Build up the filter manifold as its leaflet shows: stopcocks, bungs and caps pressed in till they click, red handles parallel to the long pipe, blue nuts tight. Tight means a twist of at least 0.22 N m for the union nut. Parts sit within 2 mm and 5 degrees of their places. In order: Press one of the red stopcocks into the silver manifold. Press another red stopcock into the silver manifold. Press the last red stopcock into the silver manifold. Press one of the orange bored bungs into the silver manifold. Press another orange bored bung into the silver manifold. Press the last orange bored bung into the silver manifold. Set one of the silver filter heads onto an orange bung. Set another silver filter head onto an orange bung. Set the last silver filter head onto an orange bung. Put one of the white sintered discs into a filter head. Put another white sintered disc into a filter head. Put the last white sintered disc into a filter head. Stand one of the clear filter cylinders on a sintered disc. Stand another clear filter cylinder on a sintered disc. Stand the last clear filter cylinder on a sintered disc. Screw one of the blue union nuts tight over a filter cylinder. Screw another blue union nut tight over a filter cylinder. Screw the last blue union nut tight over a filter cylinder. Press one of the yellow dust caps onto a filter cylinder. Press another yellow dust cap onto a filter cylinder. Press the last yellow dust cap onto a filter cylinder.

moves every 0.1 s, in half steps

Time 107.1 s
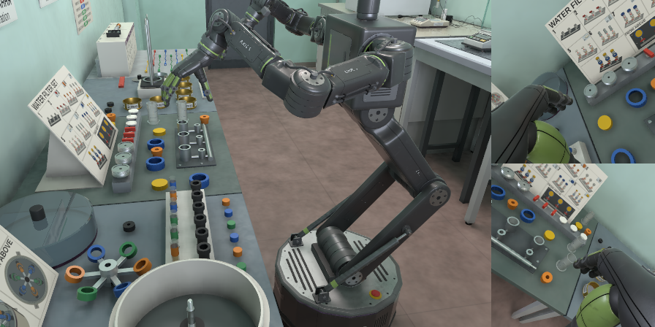C528 R497592636500600499402500480096t515488623i521606624m504606625r487607622l472604602e560571701 L466592515500600500598501520096t515512623i521394624m504394625r487393622l472396602e540573469

R504498499 L504498499
B501498504
L501498497 B505492515
R500498500 B510484530
B514477543
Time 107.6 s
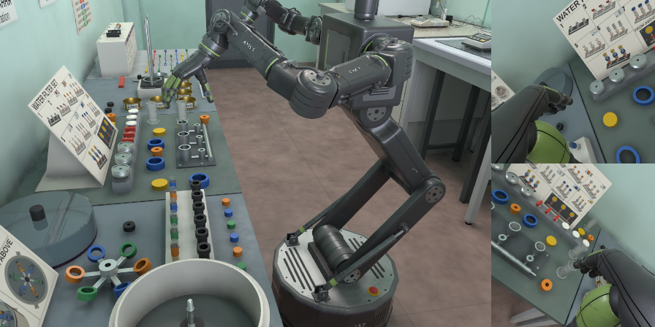C528 R490591633500600500404500474096t515488623i521606624m504606625r487607622l472604602e552571702 L467592510499600500596501526096t515512623i521394624m504394625r487393622l472396602e542573469

B518472555
B521468563
B524465569
B524464570
B524464570
